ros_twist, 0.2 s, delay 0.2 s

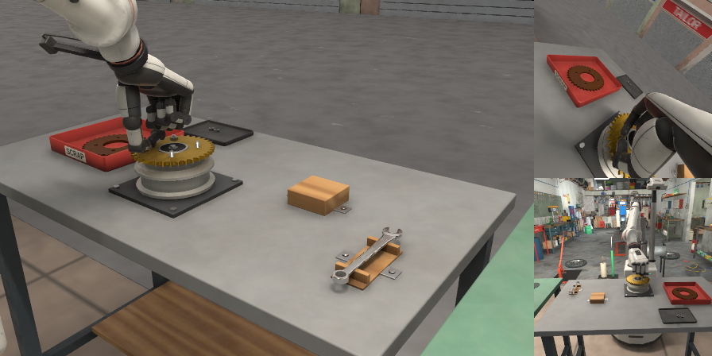R 530 36 81, -1 1 -100, 90 43 -1, 0, tips 25 51 154, 26 80 157, 9 62 91, -14 58 82, -31 59 74. Base. Camera 18 -751 409, 66 64 -39, 69 -73 -1

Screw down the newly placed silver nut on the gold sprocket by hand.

twist: {linear: {x: -0.003, y: -0.002, z: 0.000}, angular: {x: -0.01, y: 0.01, z: -0.59}}
gripper: {position: 0.000}
thumb: {thumb_x: 0.000, thumb_y: 0.000, thumb_z: 0.000}
index: {index_x: 0.000, index_y: 0.000, index_z: 0.000}
middle: {middle_x: 0.000, middle_y: 0.000, middle_z: 0.000}
ring: {ring_x: 0.000, ring_y: 0.000, ring_z: 0.000}
little: {little_x: 0.000, little_y: 0.000, little_z: 0.000}
cmd_vel: {linear: {x: 0.000, y: 0.000}, angular: {z: 0.00}}
